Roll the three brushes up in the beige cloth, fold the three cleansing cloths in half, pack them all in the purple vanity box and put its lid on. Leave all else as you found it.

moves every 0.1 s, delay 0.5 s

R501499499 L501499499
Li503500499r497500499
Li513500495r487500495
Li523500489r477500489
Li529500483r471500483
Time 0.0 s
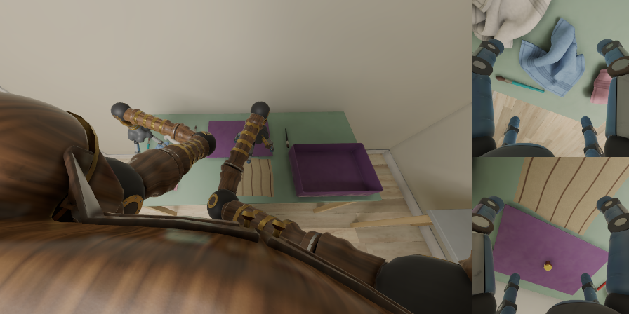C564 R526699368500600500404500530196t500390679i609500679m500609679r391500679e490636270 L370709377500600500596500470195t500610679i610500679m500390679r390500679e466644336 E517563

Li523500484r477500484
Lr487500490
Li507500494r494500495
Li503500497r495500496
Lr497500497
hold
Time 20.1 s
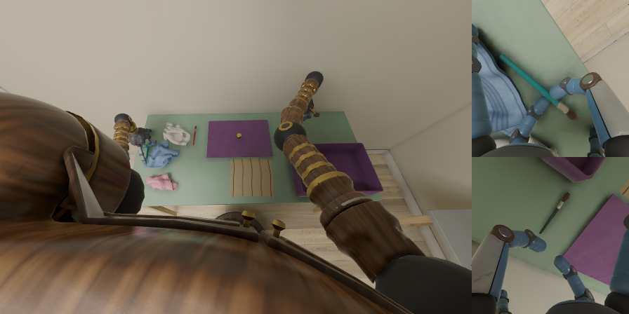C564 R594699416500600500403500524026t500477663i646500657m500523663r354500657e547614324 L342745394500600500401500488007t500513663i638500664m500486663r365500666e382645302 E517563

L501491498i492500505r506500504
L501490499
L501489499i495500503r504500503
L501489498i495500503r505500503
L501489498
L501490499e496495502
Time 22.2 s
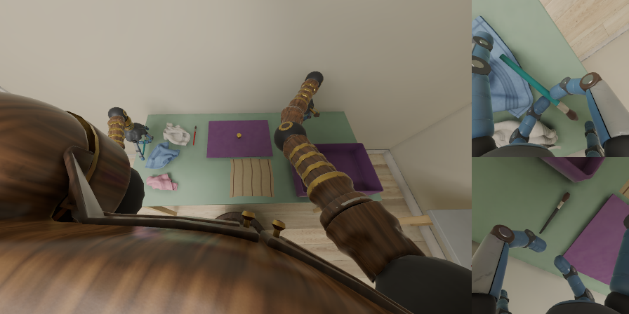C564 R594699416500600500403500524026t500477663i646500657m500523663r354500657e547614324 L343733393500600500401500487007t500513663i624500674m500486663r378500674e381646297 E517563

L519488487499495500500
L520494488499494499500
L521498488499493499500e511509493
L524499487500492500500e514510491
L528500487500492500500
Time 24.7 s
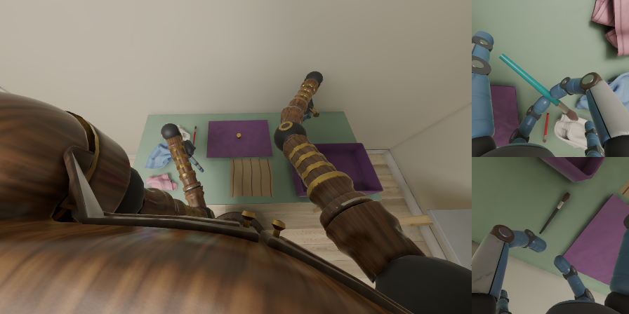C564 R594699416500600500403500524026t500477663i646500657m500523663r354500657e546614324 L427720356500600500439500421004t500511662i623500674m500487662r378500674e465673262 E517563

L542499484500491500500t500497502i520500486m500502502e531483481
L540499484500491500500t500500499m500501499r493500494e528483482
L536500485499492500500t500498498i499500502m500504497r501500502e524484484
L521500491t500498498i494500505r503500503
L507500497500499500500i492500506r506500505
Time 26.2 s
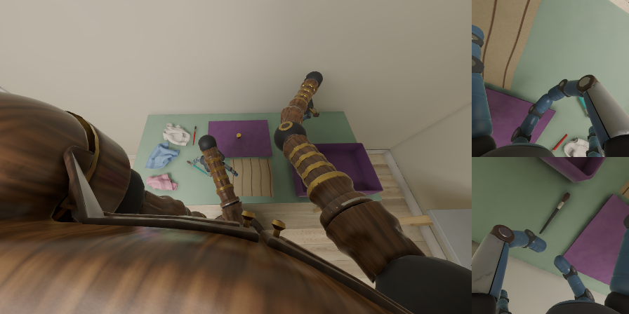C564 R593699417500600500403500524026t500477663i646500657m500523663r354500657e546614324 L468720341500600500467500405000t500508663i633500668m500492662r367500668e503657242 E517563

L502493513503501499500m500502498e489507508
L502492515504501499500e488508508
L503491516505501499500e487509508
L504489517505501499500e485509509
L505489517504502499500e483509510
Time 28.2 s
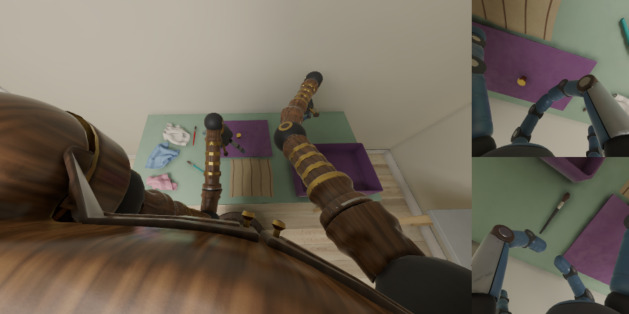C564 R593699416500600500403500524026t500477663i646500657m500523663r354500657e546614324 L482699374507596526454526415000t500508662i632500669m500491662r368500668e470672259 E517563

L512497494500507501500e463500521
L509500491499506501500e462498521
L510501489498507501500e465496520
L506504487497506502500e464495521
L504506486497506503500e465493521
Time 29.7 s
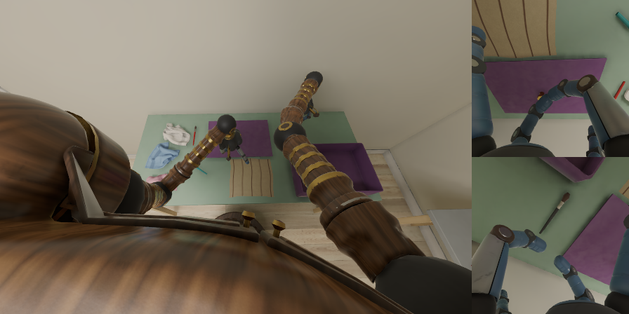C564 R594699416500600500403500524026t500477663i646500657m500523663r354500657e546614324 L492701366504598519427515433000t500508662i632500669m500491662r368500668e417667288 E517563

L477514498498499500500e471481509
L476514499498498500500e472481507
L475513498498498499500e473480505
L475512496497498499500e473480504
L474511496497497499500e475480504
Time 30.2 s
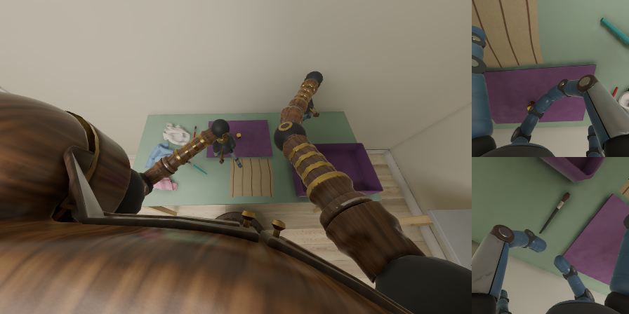C564 R594699416500600500403500524026t500477663i646500657m500523663r354500657e546614324 L483709365501599516426511434000t500508662i632500669m500491662r368500668e399659294 E517563

L474511495498497499500e476480503
L474511494498497500500e477480502
L473510493497496500500e479481501
L474509493497496500500e481481501
L475508493497496500500t500499499e482482500
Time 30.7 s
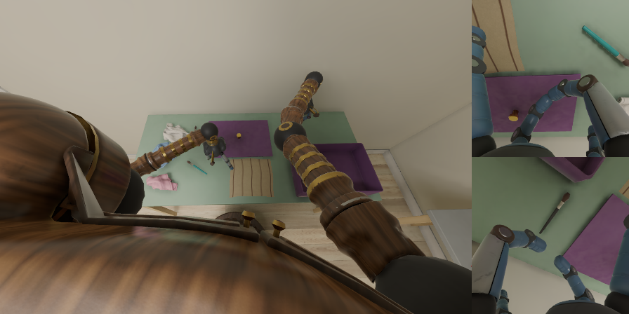C564 R594699416500600500403500524026t500477663i646500657m500523663r354500657e546614324 L469717364501599512428509431000t500508662i632500669m500491662r368500668e383648297 E517563

L476507492497496500500e483482500
L476506492498496500500e484483500
L478505492498496500500e486484500
L479504492498496500500e488485500
L480504493498497500500e490486500
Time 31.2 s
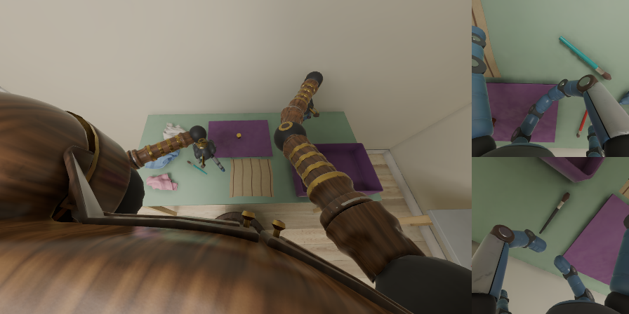C564 R594699416500600500403500524026t500477663i646500657m500523663r354500657e547614324 L455723361501600507433506426000t500508662i632500669m500491662r368500668e370637297 E517563

L483504493498497500500e491488500
L485503493498497500500e493490500
L486501494498497500500e494491501
L488501495499498500500e495492501
L491501495499498500500e496493501
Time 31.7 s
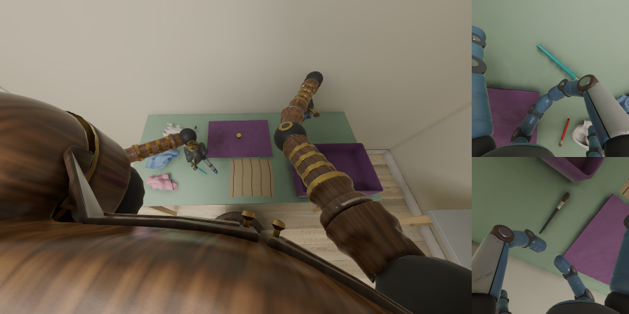C564 R594699416500600500403500524026t500477663i646500657m500523663r354500657e547614324 L442727357500600504439503421000t500508662i632500669m500491662r368500668e362628295 E517563

L493500496e497495502
L495500497500499501500e498497502
L497500498e500499502
Le501499502
hold
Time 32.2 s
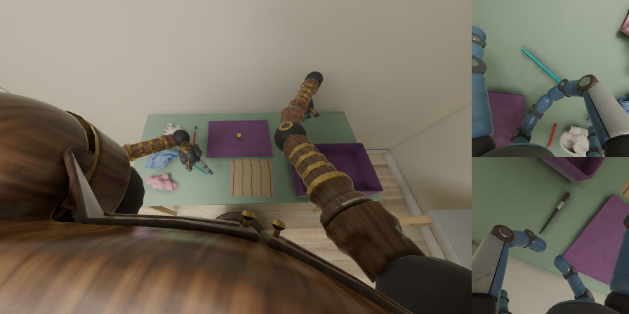C564 R594699416500600500403500524026t500477663i646500657m500523663r354500657e547614324 L434729354500600501443501418000t500508662i632500669m500491662r368500668e357622294 E517563

hold
L500501499
L500504499t500500499i502500499m500501499r498500499
L501506499t500504500i508500494m500497500r492500494
L501507498t500505501i512500490m500496501r488500491
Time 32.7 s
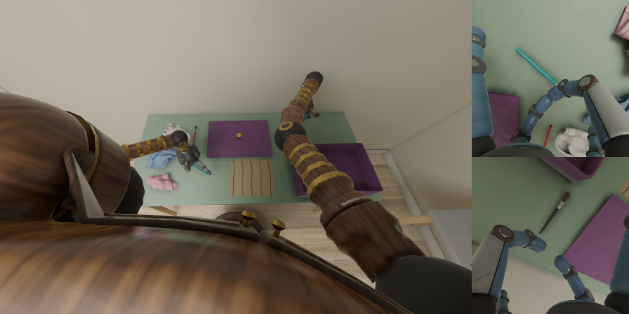C564 R594699416500600500403500524026t500477663i646500657m500523663r354500657e547614324 L432729354500600500445500417000t500508662i632500669m500491662r368500668e356620294 E517563

L501507498t500508501i512500490m500492501r488500491
L501508498t500504501m500496501
L501508499t500506500m500493500
L500508499t500502500m500497500
L500507499t500505500m500494500r498500498
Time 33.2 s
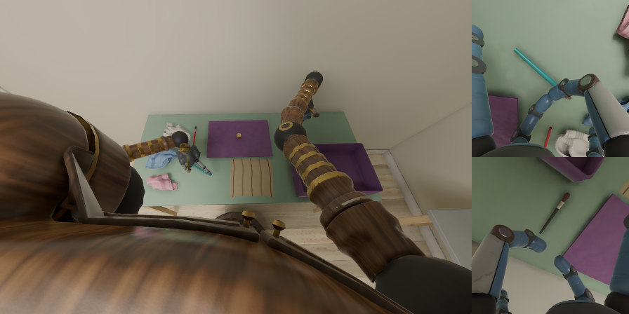C564 R594699416500600500403500524026t500477663i646500657m500523663r354500657e547614324 L432732354500600500444500417000t500510662i636500666m500490662r364500665e356621294 E517563

L501507499t500502500m500497501
L501506499t500504500m500495501
L500504499m500497500
L500502499
hold
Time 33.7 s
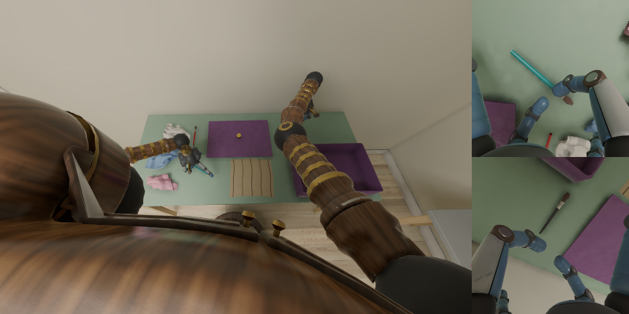C564 R594699416500600500403500524026t500477663i646500657m500523663r354500657e547614324 L432736353500600500444500417016t500518663i646500657m500482663r356500659e358623294 E517563

hold
hold
L501500499
L501502499
L501504499
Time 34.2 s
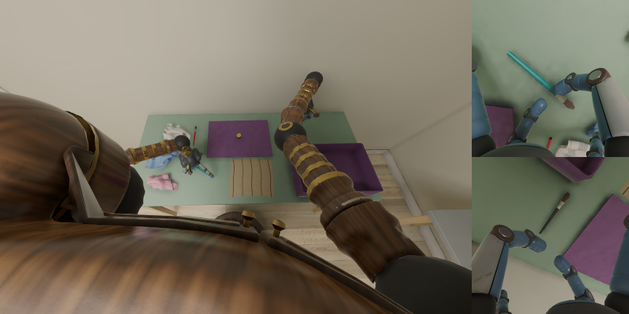C564 R594699416500600500403500524026t500477663i646500657m500523663r354500657e547614324 L432739354500600500444500417025t500522663i646500657m500478663r356500659e359625294 E517563

L501506500
L501507500
L501507500
L501507499
L500506499
L500504499
L501503499
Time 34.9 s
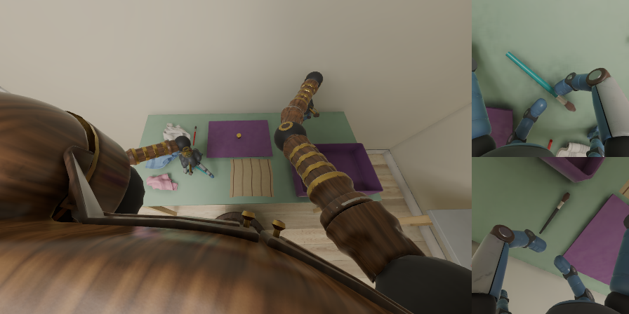C564 R594699416500600500403500524026t500477663i646500657m500523663r354500657e547614324 L432741354500600500444500417026t500522663i646500657m500477663r356500659e360626294 E517563

L501503498
L501503499
L500502499
L500501499
hold
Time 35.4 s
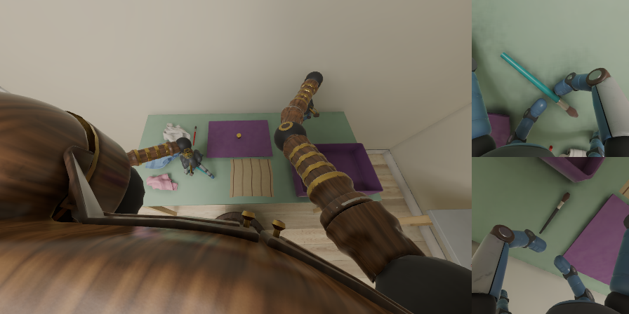C564 R594699416500600500403500524026t500477663i646500657m500523663r354500657e547614324 L432745354500600500444500417026t500522663i646500657m500477663r356500659e361627294 E517563

Lm500500501
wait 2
Lt500496500m500505500r498500498
hold
Lt500496500
Lt500496501m500504501
Lt500496501m500504501
Lt500496501m500504501
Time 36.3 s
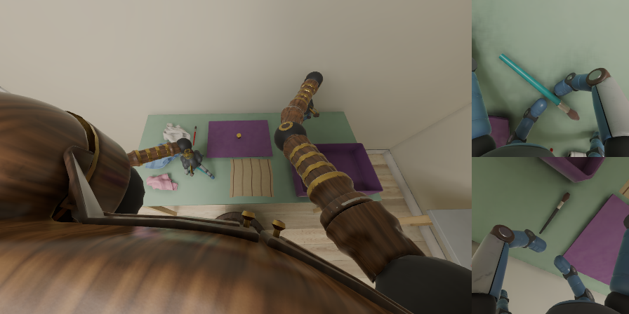C564 R594699416500600500403500524026t500477663i646500657m500523663r354500657e547614324 L432747354500600500444500417025t500522662i646500657m500478662r356500659e361628294 E517563

Lt500496500m500504500
Lt500499499i499500501m500502499r498500498
Lt500497498i494500505m500505497r501500501
Li492500506m500506496r505500504
Li492500506r507500505
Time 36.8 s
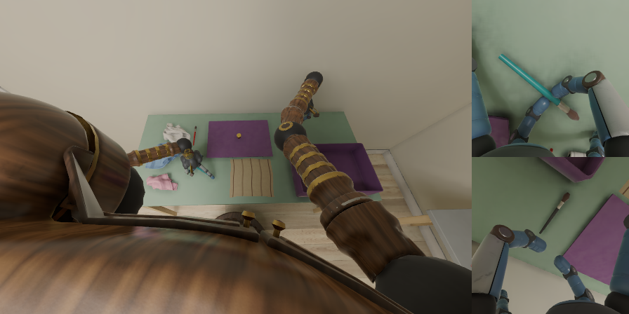C564 R594699416500600500403500524026t500477663i646500657m500523663r354500657e547614324 L432747354500600500444500417011t500515662i646500657m500485662r357500660e361628294 E517563

Lt500497498i492500506m500505497r507500505
Li492500506r508500506
hold
hold
L500497499i492500505r508500506
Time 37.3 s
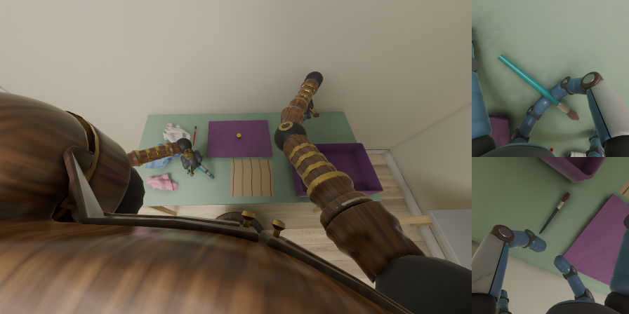C564 R594699416500600500403500524026t500477663i646500657m500523663r354500657e547614324 L432747354500600500444500417007t500513662i641500661m500486662r359500662e361628294 E517563

L500493499
L500491499i492500505r505500503
L501490499i494500504r501500500
L501490498i494500504r501500500
L500491499i494500503r504500502
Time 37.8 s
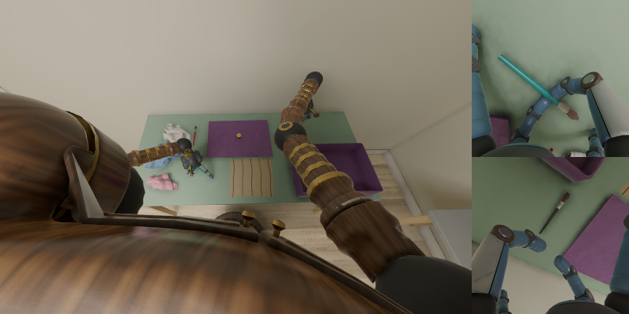C564 R594699416500600500403500524026t500477663i646500657m500523663r354500657e547614324 L432746354500600500444500417007t500513662i638500664m500486662r363500665e361628294 E517563

L500494499i494500503r506500504
L501497499r506500504
hold
hold
Lr500500499
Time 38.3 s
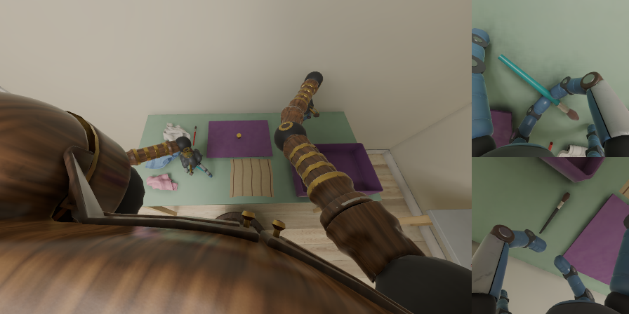C564 R594699416500600500403500524026t500477663i646500657m500523663r354500657e547614324 L432742354500600500444500417007t500513662i627500671m500486662r370500670e360626294 E517563

hold
Lr500500499
Lr502500501
hold
hold
hold
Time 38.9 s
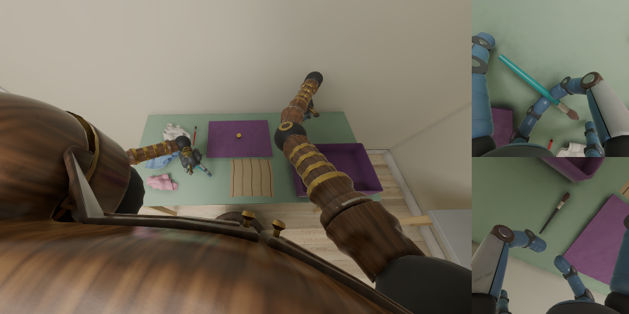C564 R594699416500600500403500524026t500477663i646500657m500523663r354500657e547614324 L432741354500600500444500417007t500513662i621500674m500486662r377500674e360626294 E517563

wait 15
L502498498500499500500
L505497497500498500500
L509496495500497500500
L512496493500497500500
L514496492500497500500
L516496492500497500500
L517497491500497500500
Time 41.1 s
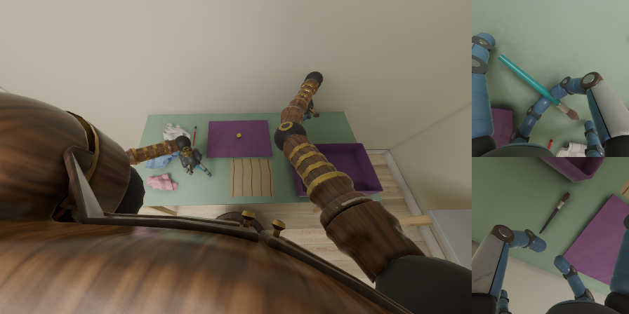C564 R594699416500600500403500524026t500477663i646500657m500523663r354500657e547614324 L433741354500600500445500417007t500513662i621500674m500486662r379500674e360626294 E517563

L517497491500497500500
L518498492500496500500
L519499492500496500500
L520499491500496500500
L521499491500496500500
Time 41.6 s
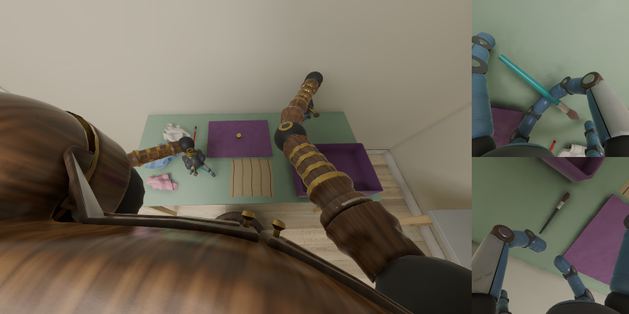C564 R594699416500600500403500524026t500477663i646500657m500523663r354500657e547614324 L439739351500600500450500414007t500513662i621500674m500486662r379500674e362629293 E517563

L523499490500496500500
L525499489500496500500
L527499489500496500500
L527500489500495500500
L528500489501495500500
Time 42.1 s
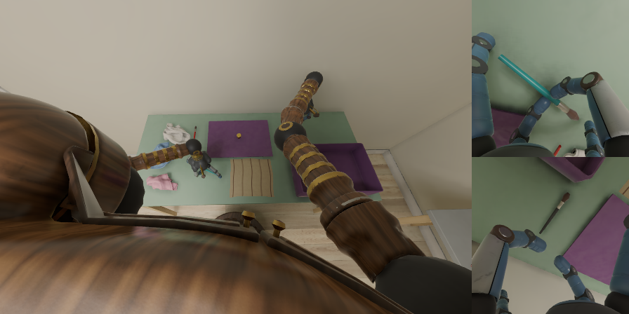C564 R594699416500600500403500524026t500477663i646500657m500523663r354500657e547614324 L449739347500600500456500410007t500513662i621500674m500486662r379500674e366634293 E517563

L529499489500495500500
L530499489500496500500
L529499488500496501500
L530499488500495500500
L531499488500495500500
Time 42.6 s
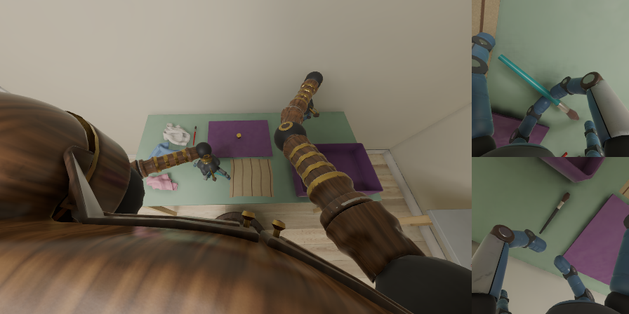C564 R594699416500600500403500524026t500477663i646500657m500523663r354500657e547614324 L462739342500600500464500407007t500513662i621500674m500486662r379500674e374642293 E517563

L530499489501495500500
L530499489501495500500
L529500488500496500500
L528500489500496500500
L527499489500495500500
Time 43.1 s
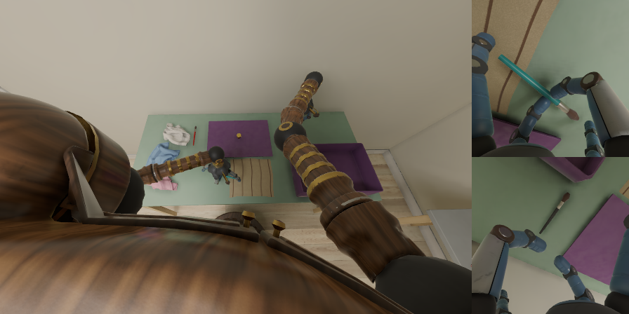C564 R594699416500600500403500524026t500477663i646500657m500523663r354500657e547614324 L478739336500600499473500404007t500513662i621500674m500486662r379500674e384651293 E517563

L527499489501495500500e526515493
L526499490501496500500
L525499491500496500500
L522499492500496500500
L521499492501496500500
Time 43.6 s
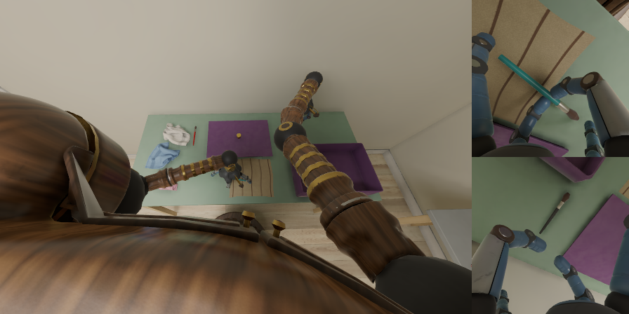C564 R594699416500600500403500524026t500477663i646500657m500523663r354500657e546614324 L493739331500600500481500402007t500513662i621500674m500486662r379500674e397659292 E517563

L519499492501496500500
L517500492500496500500
L515500494500497500500
L513499495500497500500
L511500495501497499500
